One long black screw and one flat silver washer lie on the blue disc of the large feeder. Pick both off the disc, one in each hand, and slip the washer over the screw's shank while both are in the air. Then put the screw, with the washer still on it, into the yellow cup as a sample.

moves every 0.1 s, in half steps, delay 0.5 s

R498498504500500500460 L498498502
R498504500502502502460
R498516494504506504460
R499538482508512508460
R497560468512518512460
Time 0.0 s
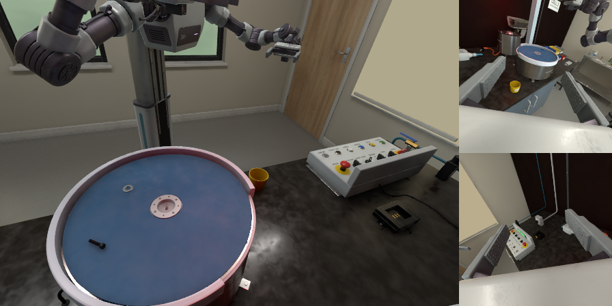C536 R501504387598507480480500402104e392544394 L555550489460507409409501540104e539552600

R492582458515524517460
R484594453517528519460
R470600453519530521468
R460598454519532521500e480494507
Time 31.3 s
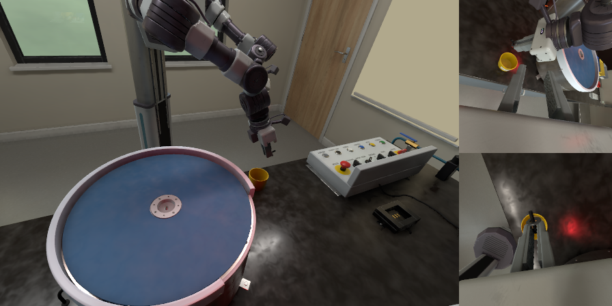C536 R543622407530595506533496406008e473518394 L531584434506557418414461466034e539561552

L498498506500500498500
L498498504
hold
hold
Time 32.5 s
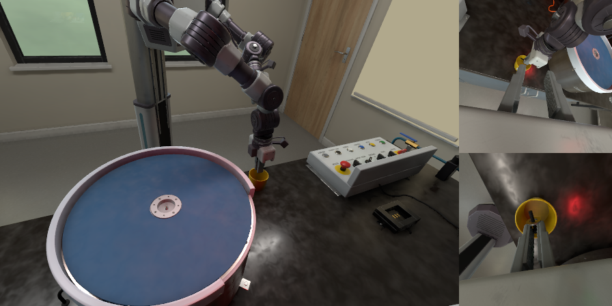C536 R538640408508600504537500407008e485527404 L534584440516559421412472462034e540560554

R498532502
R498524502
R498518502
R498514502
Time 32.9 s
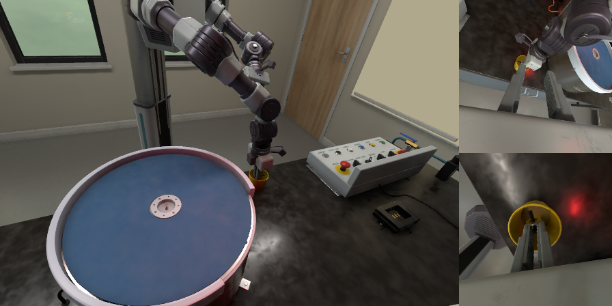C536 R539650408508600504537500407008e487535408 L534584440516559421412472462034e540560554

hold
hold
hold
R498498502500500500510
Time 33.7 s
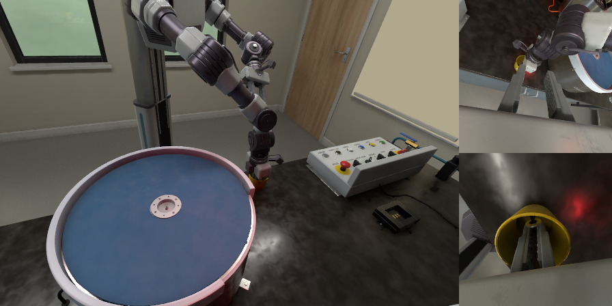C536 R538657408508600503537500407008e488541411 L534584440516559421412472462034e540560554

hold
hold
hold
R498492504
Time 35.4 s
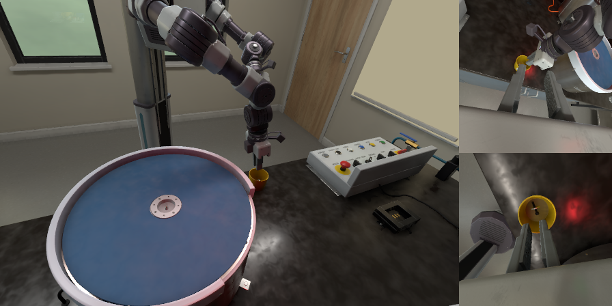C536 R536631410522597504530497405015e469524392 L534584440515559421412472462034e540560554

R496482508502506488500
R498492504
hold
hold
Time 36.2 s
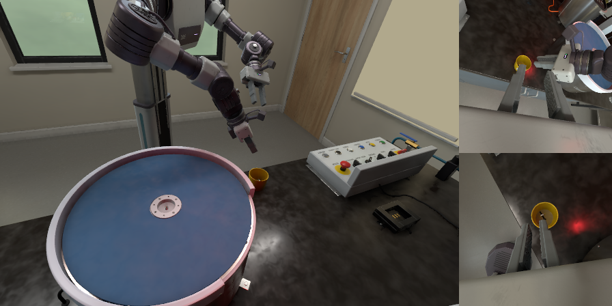C536 R533618413553585502511496401015e449524384 L534584440516559421412472462034e540560555

hold
hold
hold
hold
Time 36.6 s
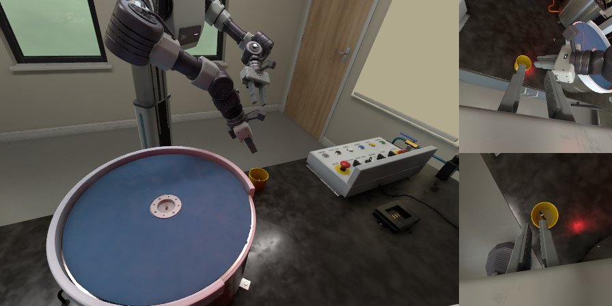C536 R533618413553585503511496401015e449524384 L534584440516559421412472462034e540560554

hold
hold
hold
hold
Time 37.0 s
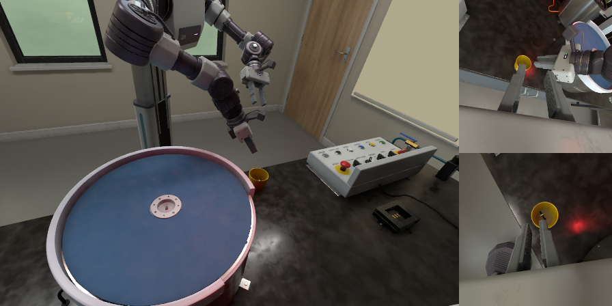C536 R533618413553585503511496401015e449524384 L534584440516559421412472462034e540560554

done
